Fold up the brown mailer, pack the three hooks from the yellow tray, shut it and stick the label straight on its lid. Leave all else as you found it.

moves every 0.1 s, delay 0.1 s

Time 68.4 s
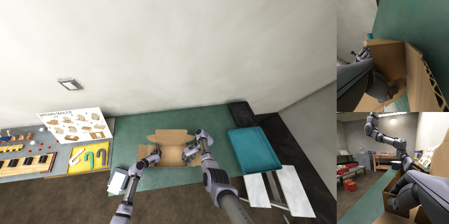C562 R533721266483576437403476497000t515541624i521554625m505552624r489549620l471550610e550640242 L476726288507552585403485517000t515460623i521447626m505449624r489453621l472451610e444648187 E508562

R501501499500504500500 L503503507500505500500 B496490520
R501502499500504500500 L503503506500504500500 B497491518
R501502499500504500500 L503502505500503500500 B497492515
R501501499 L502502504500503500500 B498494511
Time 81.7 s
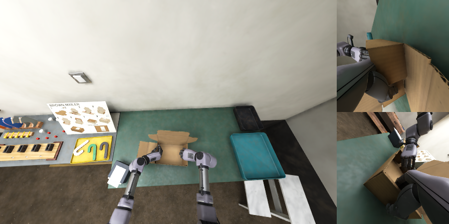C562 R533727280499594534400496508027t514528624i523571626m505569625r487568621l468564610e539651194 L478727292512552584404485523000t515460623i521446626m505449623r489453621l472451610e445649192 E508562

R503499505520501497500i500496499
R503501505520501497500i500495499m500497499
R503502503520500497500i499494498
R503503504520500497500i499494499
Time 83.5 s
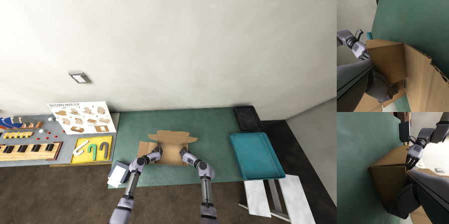C562 R534727285503570572400498506026t515529624i523572626m505569625r488565622l469563609e542651184 L478727292512552584404485523000t515460623i521446626m505449623r489453621l472451610e445649192 E508562

R502500500500500499500r500499499l501495500
Rt500503500r500500499
Rt500503500l501496500
Rt500503500l501495500
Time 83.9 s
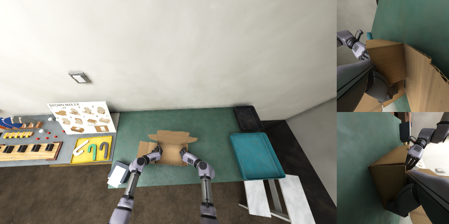C562 R534727285503570572400498506023t516534624i523573626m505569625r488564622l470557609e542651184 L478727292512552584404485523000t515460623i521446626m505449623r489453621l472451610e445649192 E508562

Rt499503500l501495500
Rt499501500l500500499
Rt501509497i499493498m500497499r500500499l498510499
Rt503522491i499486497m500494498
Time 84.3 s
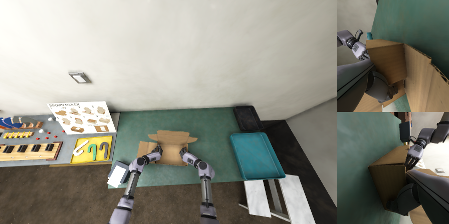C562 R534727285503570572400499506021t515535624i523573626m505569625r488564622l470558609e542651184 L478727292512552584404485523000t515460623i521446626m505449623r489453621l472451610e445649192 E508562

Rt504532484i498480494m500490497r500497499
Rt504530485r500495499l500502500
Ri498479495m500490497l500499500
Rl500499500
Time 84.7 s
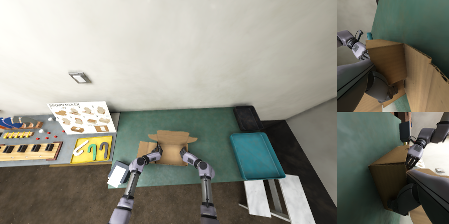C562 R534727285503569572400498506017t515538623i523572625m505568625r488564621l468565609e542651184 L478727292512552584404485523000t515460623i521446626m505449623r489453621l472451610e445649192 E508562

hold
Ri498480494l500499500
hold
hold
hold
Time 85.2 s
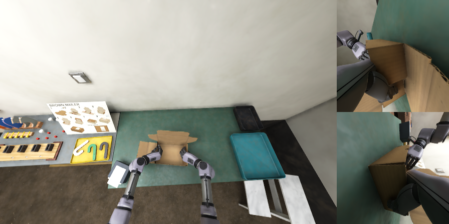C562 R534727285503570572400498505017t515538623i523571625m505568625r488564621l468564609e542651184 L478727292512552584404485523000t515460623i521446626m505449623r489453621l472451610e445649192 E508562

hold
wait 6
R499499499492500500500t502515494i499490498m500495499r500498499
R498498497484500501500t500499500i500499500m500499500r500499500
R497499496480500501500i500501500m500501500r500501500l500501500
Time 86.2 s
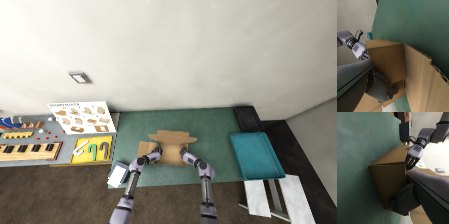C562 R534727285502574567400498505018t515537624i523571626m505568625r488564621l468564609e540651186 L478727292512552584404485523000t515460623i521446626m505449623r489453621l472451610e445649192 E508562

R498501494480500502500r500502500
R498502493480500502500t500501499i500502500m500502500r500502500l500502500
R498503493480500502500m500502500r500502500l500502500
R498504494479500502500t501499499i500503500m500503500r500503500l499503500
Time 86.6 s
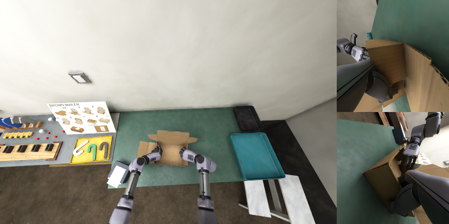C562 R533728282500590544400497506023t514533624i523573626m505570625r488566621l468565609e539651193 L478727292512552584404485523000t515460623i521446626m505449623r489453621l472451610e445649192 E508562

R499505495479500502500i500503500m500503500r500503500
R499505495480500502500r500502500
R500505495481500501500t501501500i500500499r500501500l500501500
R500504496488500501500t501502500i500499500m500500499
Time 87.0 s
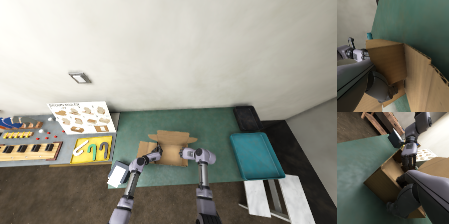C562 R533730280498599517400496507028t515532623i523576626m505574625r487570622l468568609e540651203 L478727292512552584404485523000t515460623i521446626m505449623r489453621l472451610e445649192 E508562

Rt500496501i500496500m500497500l499502500
R500501498499500500500i500496500m500496500
Ri500495500m500501501
Rt500495500i500495500m500497500
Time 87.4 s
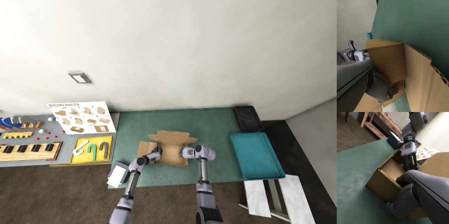C562 R532730279497600509400496507029t515529624i523573625m505572625r487571622l467570609e541651205 L478727292512552584404485523000t515460623i521446626m505449623r489453621l472451610e445649192 E508562

Rt500501500i500499500m500499500l500498500
Rt500504500i500500499m500499500l501495500
Rt500504500
Rt500504500l501496500
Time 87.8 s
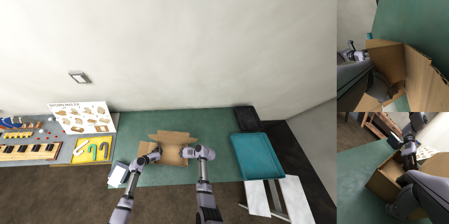C562 R532730279497600509400496507029t515530624i523574625m505573626r487571622l468567609e541651205 L478727292512552584404485524000t515460623i521446626m505449623r489453621l472451610e445649192 E508562

Rt500503500i500501500l501496500
Rl500501500
R501501499t500499500l499504500
Rt501511496i500494499m500495498r500498500
Rt503524490i499487497m500492497r500497499l500502500
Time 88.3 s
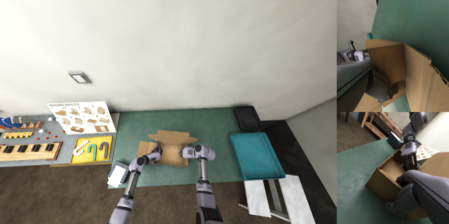C562 R533730279497600509400496507026t515533624i523574625m505573625r487571622l468568609e541651205 L478727292513552584404485524000t515460623i521446626m505449623r489453621l472451610e445650192 E508562

Rt504532485i499482496m500489497r500495499l500498500
Rt504530486r500495499l500499500
Rt504528487l500498500
R500500500r500495499l499500500
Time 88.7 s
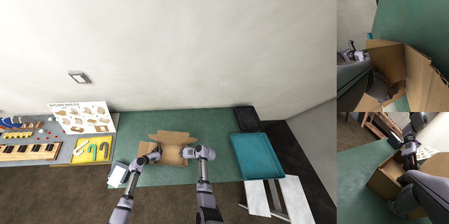C562 R533730279497600509400496507018t515537623i523570624m505570625r487569621l468567609e541651205 L478727292513552584404485524000t515460623i521446626m505449623r489453621l472451610e444650192 E508562

hold
Rt504528487i499486497m500491498r500496499l500499500
R500500499
hold
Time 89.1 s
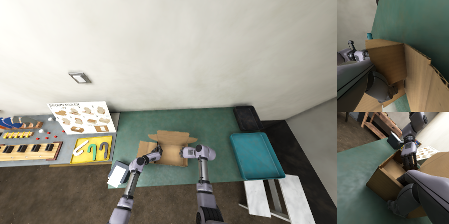C562 R533730279497600509400496507016t515537623i522569625m505568625r487568621l468567609e541651205 L478727292513552584404485524000t515460623i521446626m505449623r489453621l472451610e444650192 E508562

hold
hold
hold
hold
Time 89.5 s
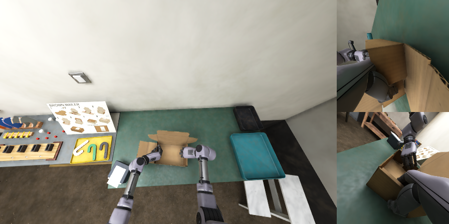C562 R533730279497600509400496507015t515538623i522568625m505568625r487567621l468566609e541651205 L478727292513552584404485524000t515460623i521446626m505449623r489453621l472451610e444650192 E508562

hold
Rt505528487i499486496m500491497r500496499l500499500
hold
R499500499500500501500
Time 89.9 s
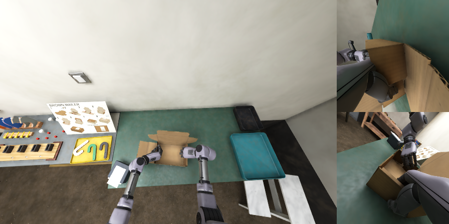C562 R533730279497600509400497507013t515539623i522567624m505567625r487566621l468566609e541651205 L478727292513552584404485524000t515460623i521446626m505449623r489453621l472451610e444650192 E508562

R499500499500500504500
R499500499500500505500
R498500498501500506500
R497500498501500506500t504526487i499488496m500493498r500497500l500499500
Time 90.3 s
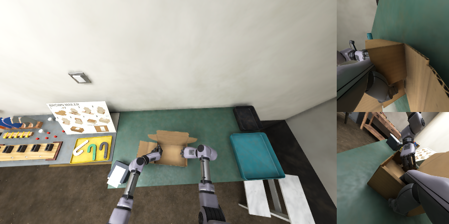C562 R534730279493599509400492506007t515542622i522564624m505564624r488564620l468565609e543652205 L478727292513552584404485524000t515460623i521446626m505449623r489453621l472451610e444650192 E508562

R497500498500500507500m500493498
R496500498500500507500r500497500l500499500
R496500498500500507500t505524488r500496499l500499500
R496500498500500507500
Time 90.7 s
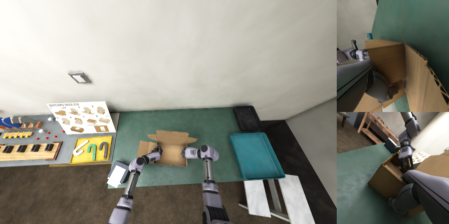C562 R534730278485598510401484506004t514543622i522562624m505562624r488563621l468565609e547652205 L478727292513552584404485524000t515460623i521446626m505449623r489454621l472451610e444650192 E508562

R496500497500500507500l500498500
R497500497501500507500l500498500
R497500497501500507500l500498500
R497500499500501506500
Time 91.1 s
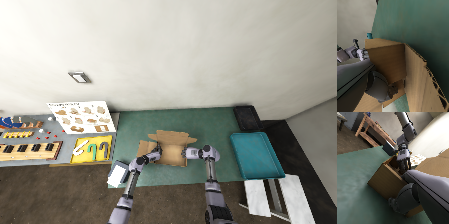C562 R534730278477597511403476505004t514543622i522562624m505562624r488562621l468565609e552652206 L478727292513552584404485524000t515460623i521446626m505449623r489453621l472451610e444650192 E508562

Rt506525488
hold
Rm500496498
hold
Rt505526487
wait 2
R497500499500501499500
R496501498500502495500i500491497
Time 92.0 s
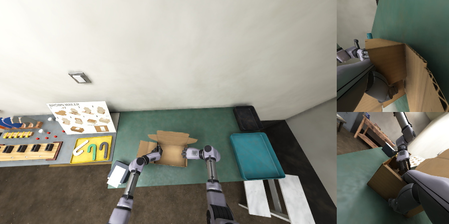C562 R534730278476596510403475506004t514542622i522562623m505562624r488562621l468565609e552652207 L478727292513552584404485524000t515460623i521446626m505449623r489453621l472451610e444650192 E508562

R495501498499502493500t506525487l500497499
R494502498499502492500m500495498l500497499
R494502498499502491500l500498500
R494503497499502490500l499500500
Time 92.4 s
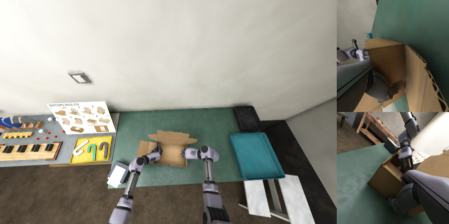C562 R534731278486599510401485507004t515543622i522562624m505562624r488562621l468564609e547652205 L478727292513552584404485524000t515460623i521446626m505449623r489453621l472451610e444650192 E508562

R494503497498502490500t505524488l499499500
R494504497498502491500l499499500
R495504497499501494500
hold
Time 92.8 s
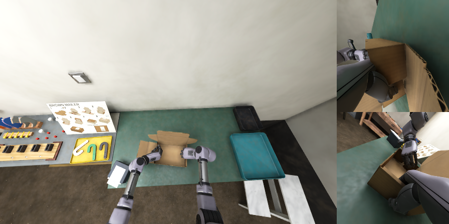C562 R534731278502600509401501510004t515543622i522561623m505562624r488562620l469563609e539651203 L478727292513552584404485524000t515460623i521446626m505449623r489453621l472451610e444650192 E508562

Rl500499500
R496504497
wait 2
Rt503513495i500496499m500498500r500499500
R497503497t500501500i500499500m500499500r500499500
R498502498t500499500i500501500m500501500r500501500l500501500
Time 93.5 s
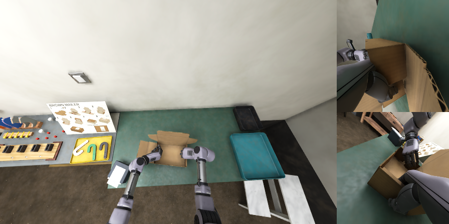C562 R534731278503600509401502510005t514542623i522561623m505562624r488562620l469562609e539651203 L478727292513552584404485524000t515460623i521446626m505449623r489453621l472451610e444650192 E508562

hold
R500501499i500501500r500502500
R501499500501500500500m500501500r500501500
R501495501508500501500r500499500
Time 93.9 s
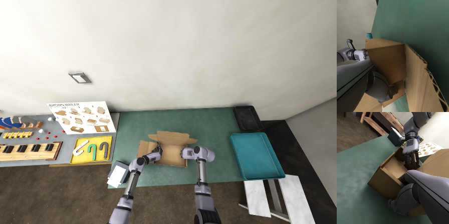C562 R534731277503600509401502510008t514540623i522563623m505563624r488563620l469563609e539651203 L478727292513552584404485524000t515460623i521446626m505449623r489453621l472451610e444649192 E508562

R500492501515500501500r500498500
R500492500519500500500r500498500
R500494502520500499500t500502499r500497500
R500496503521500499500m500499500
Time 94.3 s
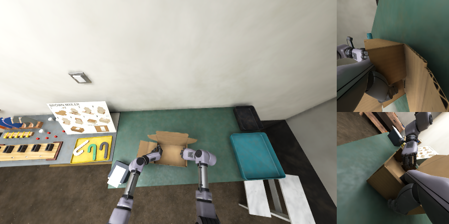C562 R534728279502597526401499510009t514540623i522563624m505564624r488563621l469563609e539651196 L478727292513552584404485524000t515460623i521446626m505449623r489454621l472451610e444650192 E508562

R500497504520500499500m500498500r500497499
R501499503520500498500t500503499m500497500
R501500504521500498500i500499500
R500502502521500498500i500498500r500497499
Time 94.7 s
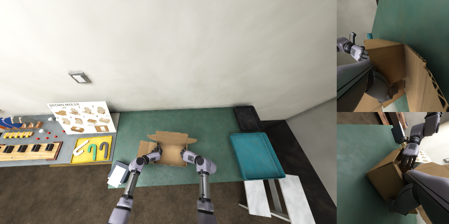C562 R534727282504583555400499509008t515540623i522563624m505562624r488562621l469563609e539651185 L478727292513552584404485524000t515460623i521446626m505449623r489454621l472451610e444650192 E508562

R501503502518500498500t500504499i500497500 L501507498
R501503501512500499500m500498499
Rt500504498r500497499
Rt500504498i500497499m500497499
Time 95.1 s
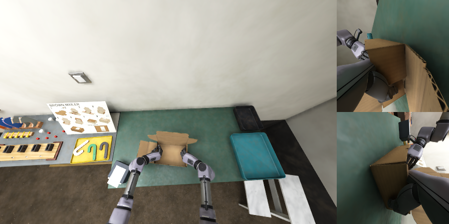C562 R534727283506570571400499509007t515540623i522561624m505562624r488561621l469563609e541650181 L478727292513552584404485524000t515460623i521446626m505449623r489454621l472451610e444650192 E508562

Rt500505498
Rt501501500i500501501m500500501r500500501l500499500
Rt502513495i500496499m500498499l501497500
R499501499t504524489i499489497m500494498r500498500
Rt504527486i499486495m500492497r500495498
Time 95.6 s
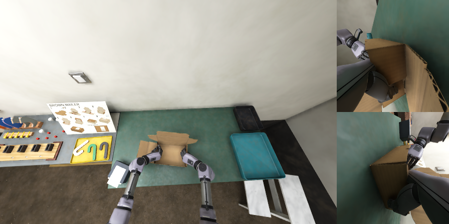C562 R534727283505570571400499509007t515540623i522562624m505562625r488562622l469562609e541650182 L478727292513552584404485524000t515460623i521446626m505449623r489454621l472451610e444650192 E508562

Rt503527487m500492497
Ri499486495m500492497
Rt504527486l500498500
Rl500498500
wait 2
R498505499
R498510499
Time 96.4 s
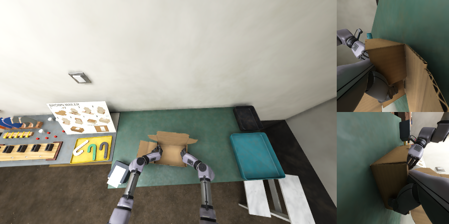C562 R534727283506570571400499509004t515541622i522560624m505560625r488561621l469561609e541650182 L478727292513552584404485524000t515460623i521446626m505449623r489453621l472451610e444650192 E508562

R498512499
R498515499
R498516499r500498499l500498499
hold
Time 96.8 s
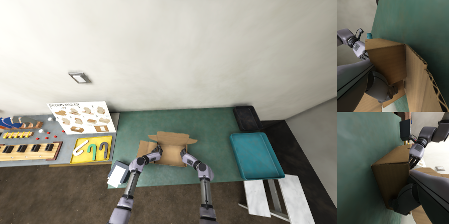C562 R534729283506570571400498510004t513541622i522559624m505560624r488561621l469561609e541650182 L478727292513552584404485524000t515460623i521446626m505449623r489453621l472451610e444650192 E508562

hold
R498513498
R498512498r500498500l500499500
R498507498
R498502498
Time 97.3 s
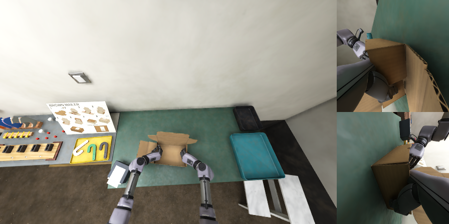C562 R534729284506571570401498510004t512541622i522559624m505560624r488561621l469561609e541650183 L478727292513552584404485524000t515460623i521446626m505449623r489453621l472451610e444650192 E508562

R498501498
hold
hold
Rr500497499
hold
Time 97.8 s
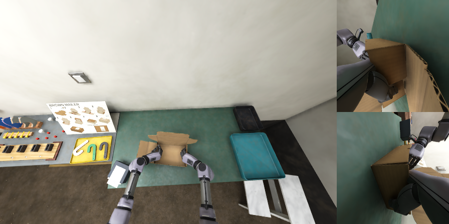C562 R534729283506570571400499509004t513541622i522560624m505560625r488561621l469561609e541650182 L478727292513552584404485524000t515460623i521446626m505449623r489453621l472451610e444650192 E508562

hold
Rt505523489i499489495m500494497 L499505498t502484494i499511496m500503499r500502499
Rt504520492i499491497m500495498 L499503498t499500500i500501500m500501500r500501500
Rt504518493i499492497m500496498r500498500 L499502499t500501500i500499500m500499500r500499500l500499500
Rt504516494i500493498 L499501499r500499500
Rt503515494i500494498l500499500 L500499500t500500499i500499499m500499499r500498500l500498500
Rt503514495m500496499l500500501 L499496500500501499500m500499500l500498500
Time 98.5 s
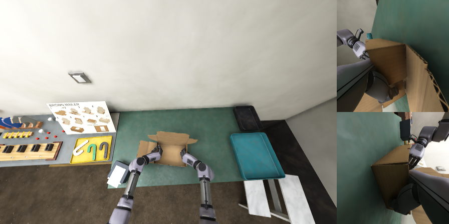C562 R534728283506570571400499509005t513541623i522560624m505561625r488561622l469561609e541650182 L478727292513552585404485524001t516462623i521444627m505448624r489452621l471450610e444649192 E508562

Rm500497499r500497499 L495482499490499495500t499504499i500495499m500495500r500495500l499496500
Rt503513495i500495498l500499500 L490467498478497491500t499510500i501489499m500490501r499490500l497486501
R499502499l501497499 L485459496471496490500t499514501i501487499m500487501r499486500l497485501
L481461496469496490500t500513502i501489500m500486502r499485500l497484500
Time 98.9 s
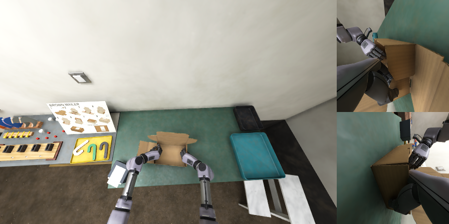C562 R534728283506570571400499509005t513541623i522560624m505561625r488561622l469561610e541650182 L476720291515563576403495524009t515466623i522440625m505443624r489447621l470445610e443649190 E508562

L467469493470497493500t500512501i501491500m500487501r499484500
Rt502512495l500499500 L451478491472498496500t500511501i501491501m500488501r499490500l498488499
L438487488476499498500t500511500i501490500m500488500r499485500l498488499
L434494489480501498500i501492500m500491500r499489500l498490499
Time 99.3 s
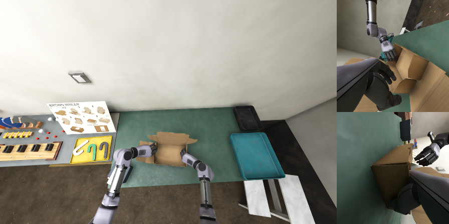C562 R534728284506570571400499509005t513541623i522561624m505561625r488561622l469561609e541650182 L464707287520587546402513518040t515481624i523426625m505427625r487429621l467428610e426649194 E508562

Rr500498499l501498499 L434505494490505491500l499494500
L434513500500508483500
L442522505506507481500i500499500
Ri500496499l500499500 L459529506507506482500
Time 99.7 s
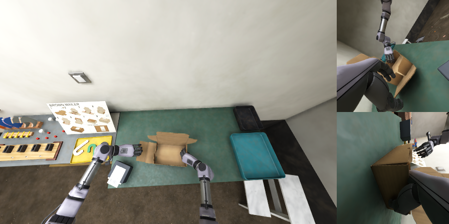C562 R534729284505570571400499509005t513540623i522560624m505561625r488561622l469561609e541650183 L438708283533590529406527521056t515489624i524418625m505418625r486418621l464417609e393638204 E508562

Rl501500500 L481533505504505485500
L495535503501504489500
Ri500494498m500496498 L501534501500503493500
L503523499
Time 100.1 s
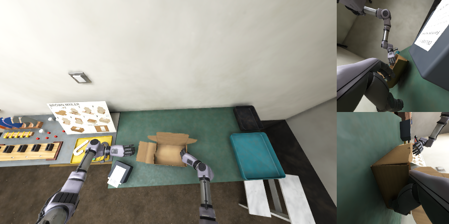C562 R533729284506570571400499509005t513541622i522561624m505561625r488561622l469561609e541650182 L427720286554578532416545530056t515489624i524418625m505418625r486418621l464417610e396640222 E508562

hold
L500503498499500501500
L500501499
Ri500495499
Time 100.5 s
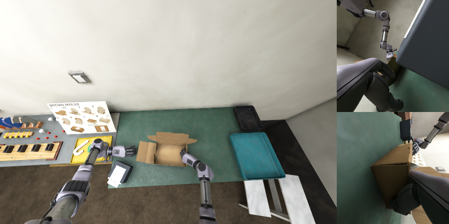C562 R534729284506570571400499509005t513541622i522560624m505561625r488561621l469561609e540650182 L428726286556577531418548531056t515489624i524418625m505418625r486418621l464417610e401641230 E508562

hold
hold
hold
L503499498492500501500
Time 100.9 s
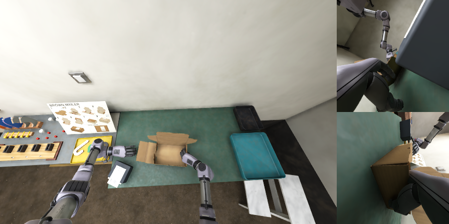C562 R534729284506570571400499509005t513541622i522560625m505561625r488561621l469561609e540650182 L428726285556577531418548531056t515489624i524418625m505418625r486418621l464417610e401641230 E508562

L507498496484499501500
L510498495480499501500
L513497494481499501500
L523490496486500498500
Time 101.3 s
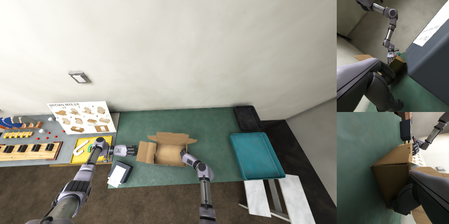C562 R534729284506570571400499509005t513541622i522560625m505561625r488561621l469561609e540650182 L430725283555582515417552519056t515489624i524418625m505418625r486418621l464417610e402642230 E508562

L533483496491501494500
L539482496494501492500
L542485496494501492500
L545492496494500494500
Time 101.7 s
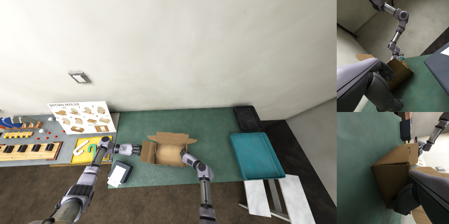C562 R534729284506570571400499509005t513541622i522560625m505561625r488561621l469561609e541650182 L444719281561579503421560512056t515489624i524418625m505418625r486418621l464417610e405644226 E508562

L546497496494500496500
L546499495495500499500
L545499496495500501500
L545499496497500504500
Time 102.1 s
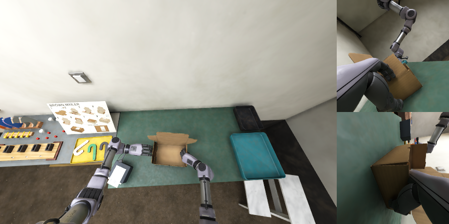C562 R534729284506570571400499509005t513541622i522560625m505561625r488561621l469561609e541650182 L463717279564577497423564508056t515489624i524418625m505418625r486418621l464417610e415648223 E508562

L543499496499500508500
Rt502515495i500497499m500498500r500499500 L537503496501500513500i501494501
Rm500499500 L525506497501500518500m500496501
L512508499502500520500i500499500m500498501
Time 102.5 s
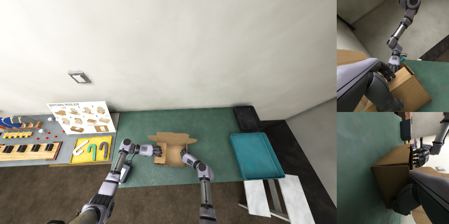C562 R534729284506570572400499509005t512540623i522559625m505560625r488561621l469561609e541650182 L478718278554584495416554507057t515489624i524418625m505418625r486418621l464417610e426651216 E508562

Rm500498499 L508508500502500519500i500501500
L503506499501500512500i500501500
Rt503514495r500498499 Lm500501500
Rm500497499
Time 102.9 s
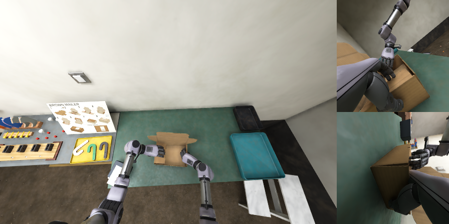C562 R534729284506570572400499509005t512540623i522560625m505561625r488561622l469561609e541650182 L480720278535594497407535508058t515489624i524418625m505416626r486418621l464417610e437652211 E508562

L499500500500500501500m500502500
hold
Rr500499500
L499502500500500501500t500498500m500501500r500502500l500501500
